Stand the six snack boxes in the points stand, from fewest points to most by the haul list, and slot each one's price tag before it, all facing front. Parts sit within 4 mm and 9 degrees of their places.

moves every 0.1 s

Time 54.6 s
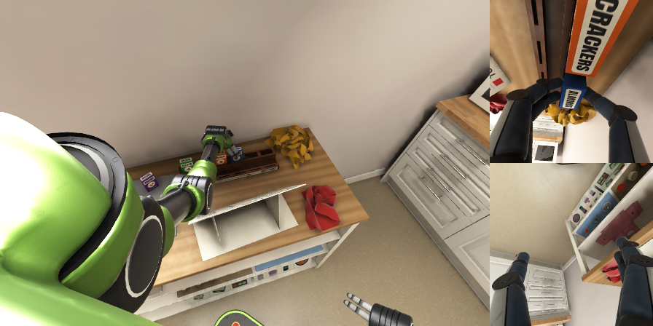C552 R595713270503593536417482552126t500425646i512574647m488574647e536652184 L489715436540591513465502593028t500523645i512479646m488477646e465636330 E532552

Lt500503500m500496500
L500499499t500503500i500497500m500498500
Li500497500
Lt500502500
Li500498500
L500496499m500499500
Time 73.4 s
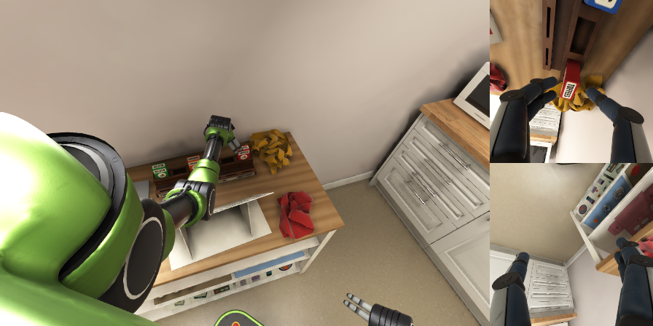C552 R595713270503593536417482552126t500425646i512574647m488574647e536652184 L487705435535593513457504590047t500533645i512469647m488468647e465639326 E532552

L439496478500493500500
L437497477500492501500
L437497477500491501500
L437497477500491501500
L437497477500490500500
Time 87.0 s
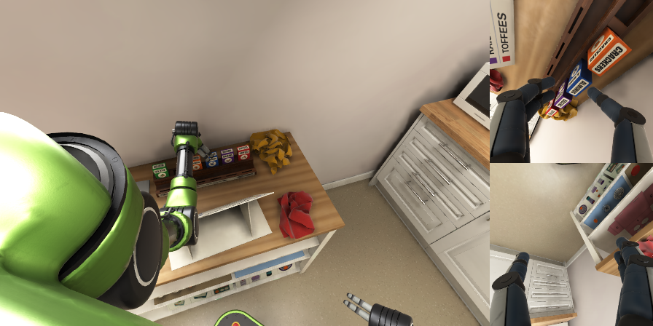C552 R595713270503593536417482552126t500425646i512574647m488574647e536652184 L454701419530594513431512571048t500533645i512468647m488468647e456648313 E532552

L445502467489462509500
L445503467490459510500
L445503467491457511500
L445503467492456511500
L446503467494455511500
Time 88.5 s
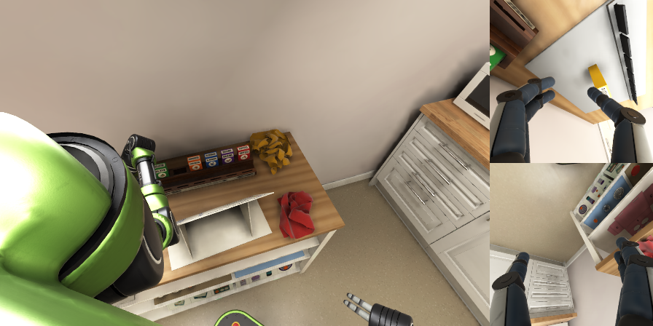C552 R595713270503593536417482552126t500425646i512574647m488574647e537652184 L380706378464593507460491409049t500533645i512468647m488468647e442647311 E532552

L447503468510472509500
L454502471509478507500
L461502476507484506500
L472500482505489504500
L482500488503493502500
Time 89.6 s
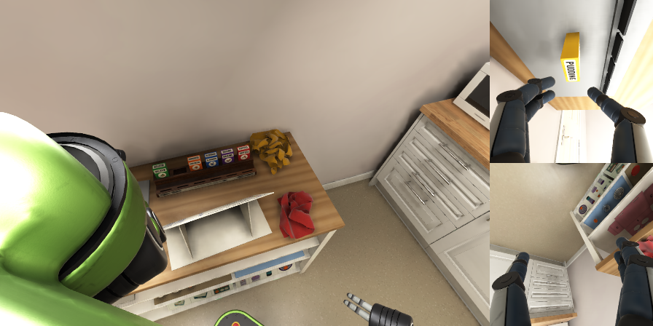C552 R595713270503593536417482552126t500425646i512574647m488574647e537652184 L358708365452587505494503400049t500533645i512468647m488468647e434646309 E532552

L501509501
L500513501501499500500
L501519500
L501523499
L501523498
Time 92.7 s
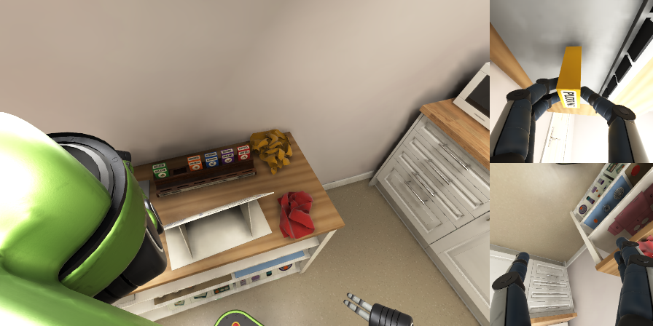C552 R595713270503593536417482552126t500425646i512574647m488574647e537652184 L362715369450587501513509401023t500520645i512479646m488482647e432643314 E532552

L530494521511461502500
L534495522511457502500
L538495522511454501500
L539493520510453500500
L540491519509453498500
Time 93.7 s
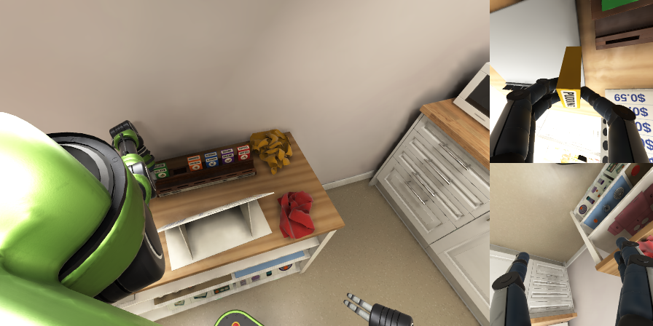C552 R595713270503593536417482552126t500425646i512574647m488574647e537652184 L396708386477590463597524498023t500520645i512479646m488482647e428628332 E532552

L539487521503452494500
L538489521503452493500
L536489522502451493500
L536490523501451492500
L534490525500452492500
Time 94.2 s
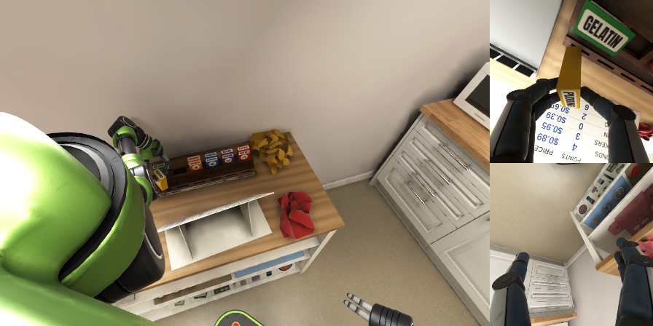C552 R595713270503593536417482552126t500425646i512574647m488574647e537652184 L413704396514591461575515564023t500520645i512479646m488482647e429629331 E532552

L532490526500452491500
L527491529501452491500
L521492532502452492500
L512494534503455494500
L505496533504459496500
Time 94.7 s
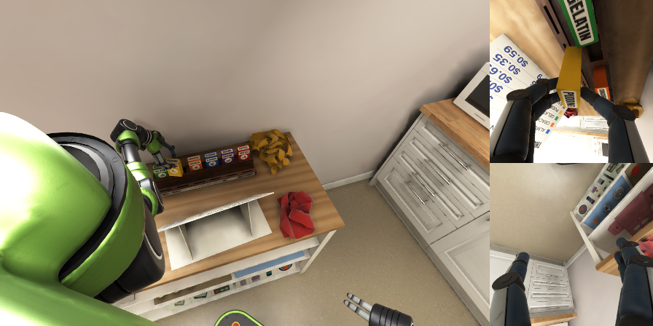C552 R595713270503593536417482552126t500425646i512574647m488574647e537652184 L423701410545588484517509598023t500520645i512479646m488482647e432635326 E532552

L499502528505467498500
L497507522504475499500
L497511512503485500500
L499512505
L500509500
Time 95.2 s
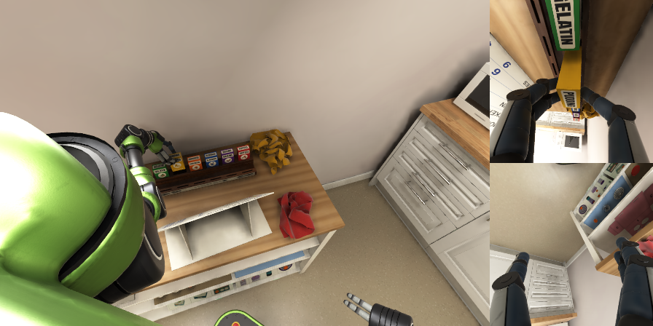C552 R595713270503593536417482552126t500425646i512574647m488574647e537652184 L423705418549587501489505599023t500520645i512479646m488482647e434638323 E532552

L500504499
hold
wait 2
L501502497
L501504497500500501500t500486496m500512496
L502507497
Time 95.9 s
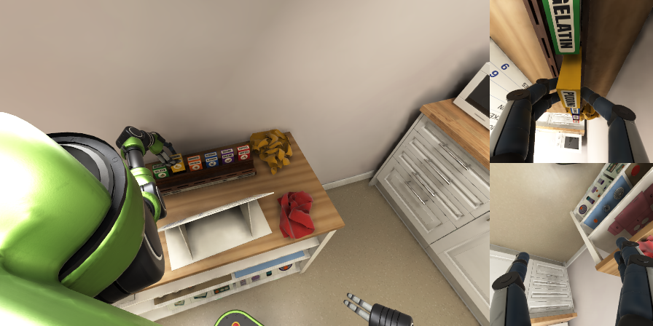C552 R595713270503593536417482552126t500425646i512574647m488574647e537652184 L423706418549587502489505599023t500520645i512479646m488482647e434638323 E532552

L501507497
L501507498
L500507498
L500509498
L500511498
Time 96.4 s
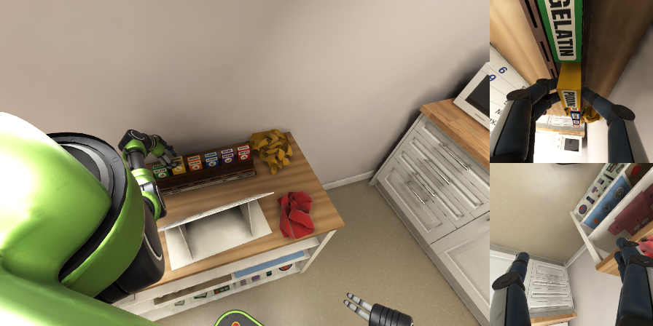C552 R595713270503593536417482552126t500425646i512574647m488574647e537652184 L423710418548588501489505599023t500520645i512479646m488482647e434637324 E532552

L501511499
L501510499
L500507499
L500505499
hold
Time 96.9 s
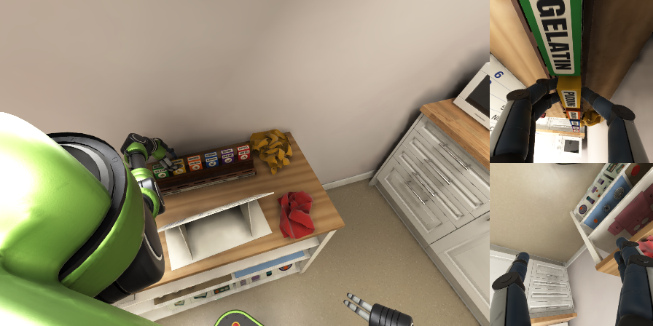C552 R595713270503593536417482552126t500425646i512574647m488574647e537652184 L423715418548588501489505599023t500520645i512479646m488482647e433636326 E532552

hold
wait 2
Lt500490496i500510497m500509497
Lt500496499i500503499m500503499
Lt500501500i500499500m500499500
Lt500502500i500498500m500498500
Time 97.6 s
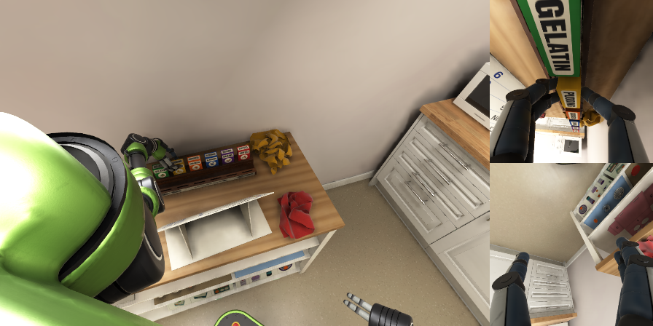C552 R595713270503593536417482552126t500425646i512574647m488574647e537652184 L423715418548588502489504599025t500521645i512478647m488480647e433635326 E532552

Lt500503500i500497500m500497500
L501500498t500504500i500496500m500496500
Lt500505500i500495500m500494500
Li500498500
Lm500497500
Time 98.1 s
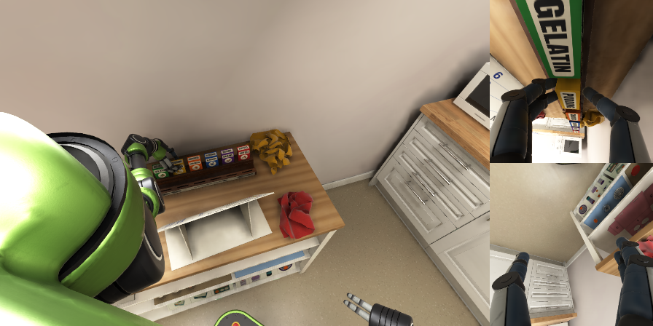C552 R595713270503593536417482552126t500425646i512574647m488574647e537652184 L423715418548588502489505599036t500527646i512473647m488474647e433636326 E532552

hold
L500498499
L500493499
L500487498
L500478497
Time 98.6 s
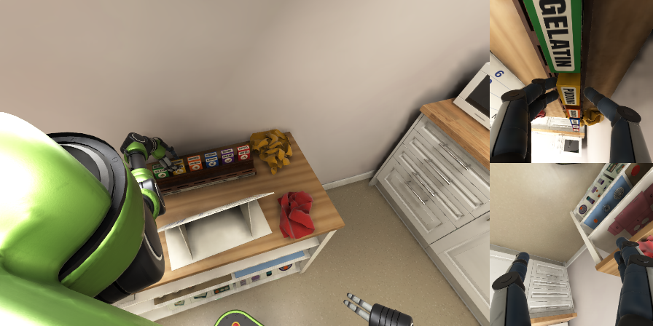C552 R595713270503593536417483552126t500425646i512574647m488574647e537652184 L423713418548588502489504599037t500528646i512473647m488473647e434636325 E532552

L498472495
L491472489500500501500
L482477480t500496500i500504500m500505500
L471486469499499502500t500495500i500511500
L462494460499499503500t500495500i500505500m500506500
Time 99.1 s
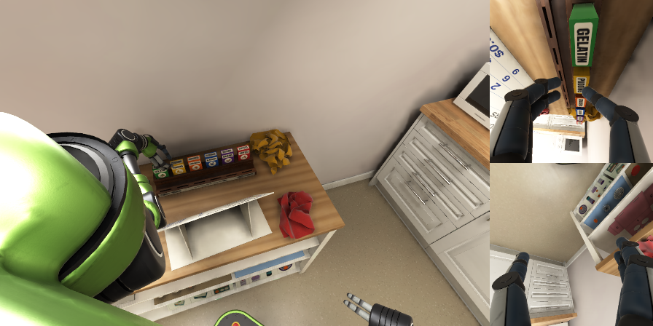C552 R595713270503593536417482552126t500425646i512574647m488574647e536652184 L416704411546589502488504599029t500524645i512479647m488477647e434641318 E532552

L457503454499499504500t500495500i500505500m500506500
L454507452499500504500t500495500i500504500m500506500
L454510451499500504500t500499500i500502500m500501500
L454511451499500505500t500494498i500506498m500505498
L454512451499499505500t500497499i500502499m500503499
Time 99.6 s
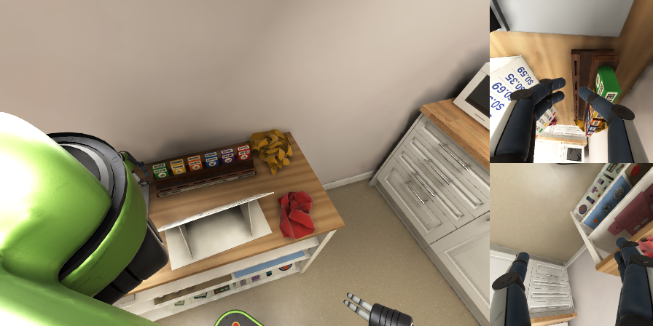C552 R595713270503593536417482552126t500425646i512574647m488574647e537652184 L396708390540591501487505599017t500518645i512484646m488484646e431646307 E532552

L454512451499499506500t500492497i500506498m500507498
L454512451499499506500t500489496i500508497m500509497
L454512451498499506500t500500501i500500501m500500501
L455512451498499505500t500506503i500496502m500495502
L454512452499499505500
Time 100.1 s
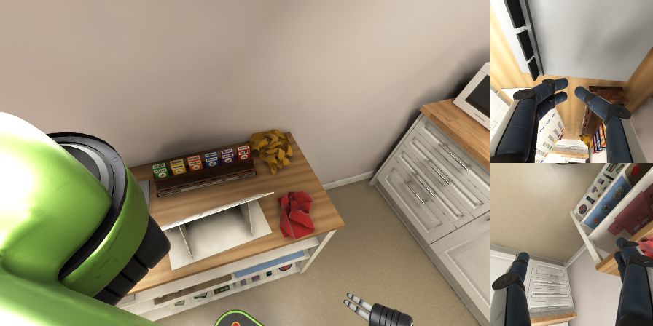C552 R595713270503593536417482552126t500425646i512574647m488574647e537652184 L375713370533594500484505599012t500515645i512486646m488486646e426647299 E532552

L454512452499499505500
L454512452499500505500
L455512452499500505500i500499500
L456511453499500504500
L461510458499499504500
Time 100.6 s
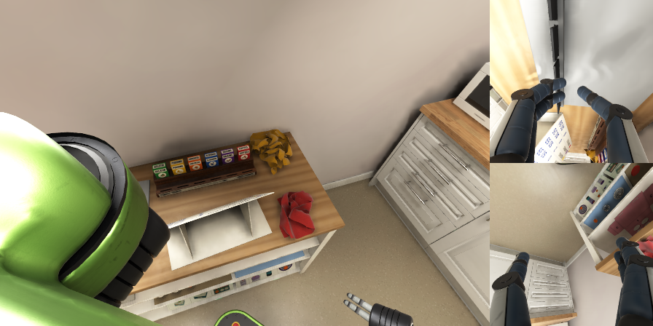C552 R595713270503593536417482552126t500425646i512574647m488574647e537652184 L355719349527596500483505598017t500518646i512484646m488484647e418645294 E532552

L467508465
L476506475
L484503483
L492501490500500501500
hold
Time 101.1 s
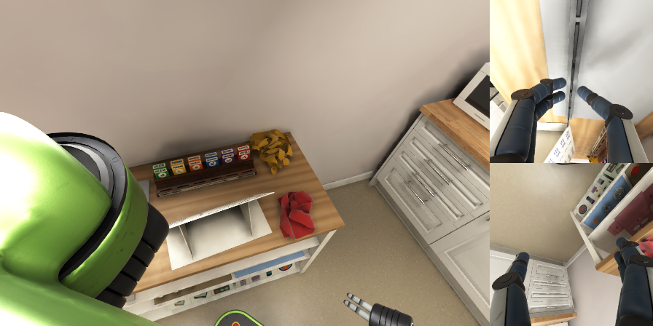C552 R595713270503593536417482552126t500425646i512574647m488574647e537652184 L346721341525597500483505598017t500518646i512484646m488484647e412642292 E532552

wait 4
L501500500
hold
hold
L501499500
hold
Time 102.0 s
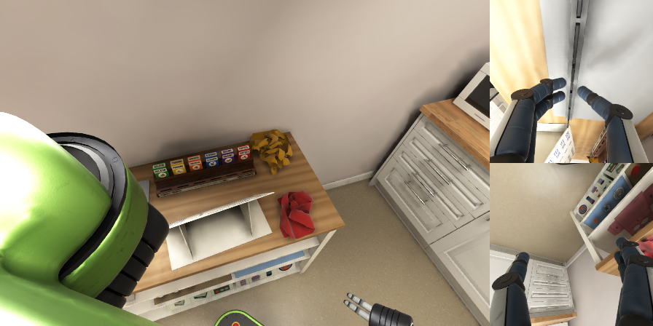C552 R595713270503593536417482552126t500425646i512574647m488574647e537652184 L346722341525597500483505598017t500518646i512484646m488484647e411642291 E532552

hold
L502501500
L502505499
L503511499
L503515499
L502518499
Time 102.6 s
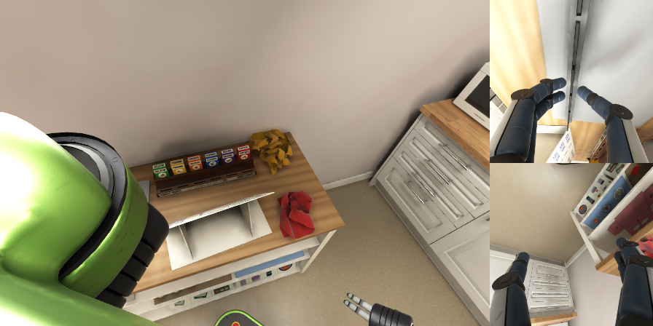C552 R595713270503593536417482552126t500425646i512574647m488574647e537652184 L346725341525597500483505598017t500518646i512484646m488484647e411642292 E532552

L501518499t500499500
L501515499t500496498i500503499m500503499
L501510499t500498500i500502500m500502500
L501505500t500496499i500503499m500503499
Lt500492497i500506498m500506498
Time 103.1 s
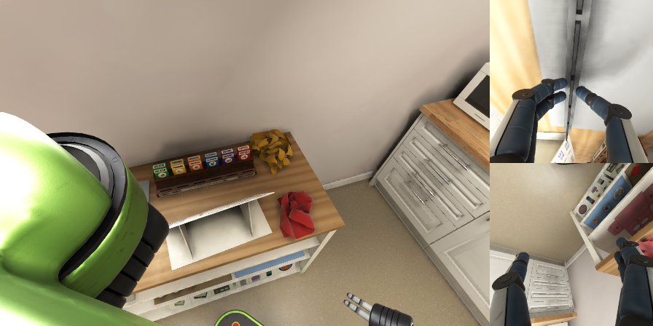C552 R595713270503593536417482552126t500425646i512574647m488574647e537652184 L347731341525597500483505598012t500515645i512486646m488486646e408639293 E532552

Lt500499500i500501500m500502500
Lt500499501i500501501m500502501
Lt500500502i500501501m500502501
Lt500498501i500503501m500503501
Lt500496500i500504500m500504500
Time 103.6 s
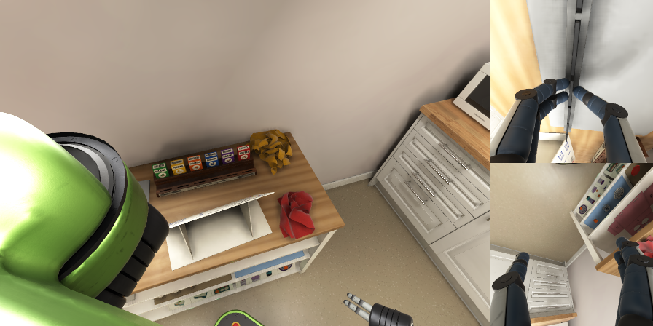C552 R595713270503593536417482552126t500425646i512574647m488574647e537652184 L347731341525597500483505598005t500511645i512489646m488490646e408639293 E532552

Lt500496500i500504500m500505500
Lt500498500i500505500m500505500
Lt500498499i500502499m500502499
Lt500493496i500505497m500505497
Lt500488494i500508496m500508496
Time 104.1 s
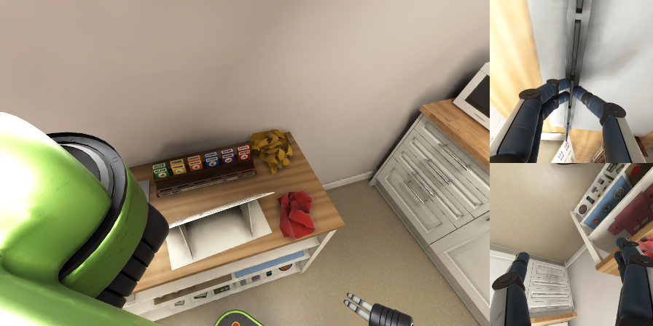C552 R595713270503593536417482552126t500425646i512574647m488574647e537652184 L347731341525597500483505598001t500509645i512492646m488492647e408639293 E532552

Lt500488494m500509495
hold
Li500509496m500509496
hold
hold
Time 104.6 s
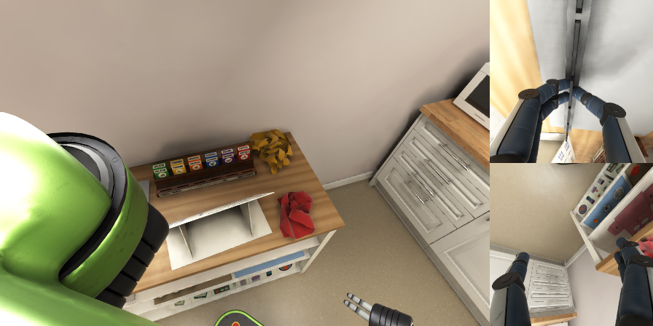C552 R595713270503593536417482552126t500425646i512574647m488574647e537652184 L347731341525597500483505598000t500508644i512492646m488492646e408639293 E532552

L500494499
L501488500
L503481502500503502500
L507477506500509504500
L515477512501518507500
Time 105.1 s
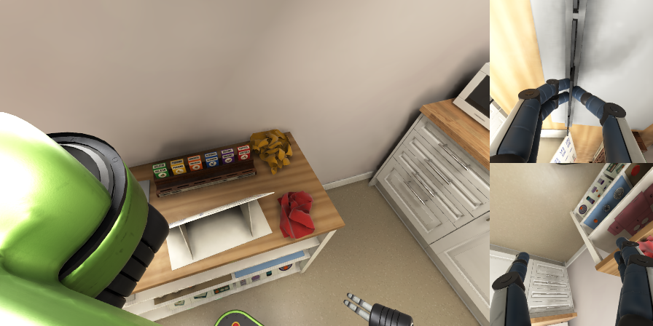C552 R595713270503593536417483552126t500425646i512574647m488574647e537652184 L347726342523597499486504599000t500508644i512492646m488492646e412642292 E532552

L522479518501528510500
L531481522502537513500
L537481524503544515500
L542482524503548516500
L545482523503550516500
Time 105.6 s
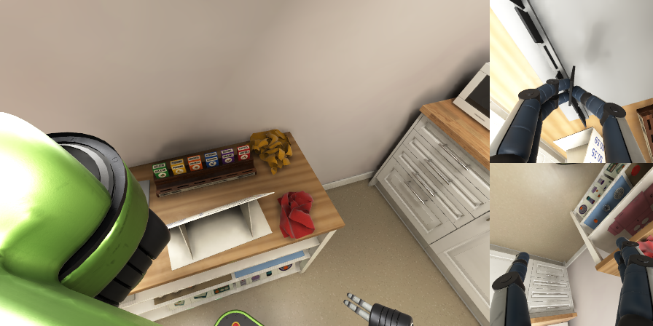C552 R595713270503593536417483552126t500425646i512574647m488574647e537652184 L360718351500600495540504592000t500508644i512492646m488492646e425649292 E532552

L547482522503550516500
L548483521503550516500
L548484521503550516500
L549484521503551516500
L549485520503551516500
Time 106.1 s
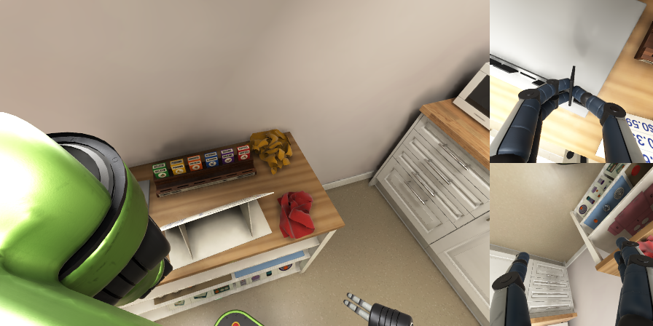C552 R595713270503593536417483552126t500425646i512574647m488574647e537652184 L379710361476597510590519539000t500508644i512492646m488492646e440654289 E532552

L549486521503551516500
L549488521503551516500
L549490522503551516500
L549492522503551515500
L549493522502551515500
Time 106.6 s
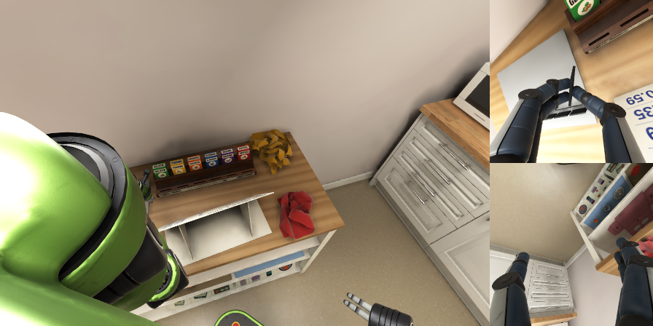C552 R595713270503593536417483552126t500425646i512574647m488574647e537652184 L401705371470588537585542469000t500508644i512492646m488492646e450656285 E532552

L548494523502551515500
L548496523501551515500
L548496524501551514500
L548497524500551514500
L548496524500552513500
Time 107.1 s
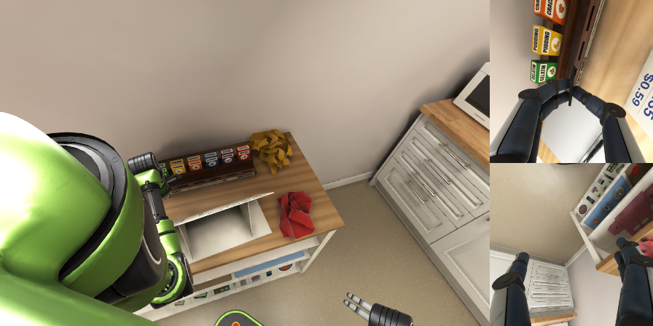C552 R595713270503593536417482552126t500425646i512574647m488574647e537652184 L422704382488582555529556423000t500508644i512492646m488492646e454657284 E532552

L548497524499552513500
L548496525499552513500
L549497524499552514500
L548498525499552514500
L548499524499552514500
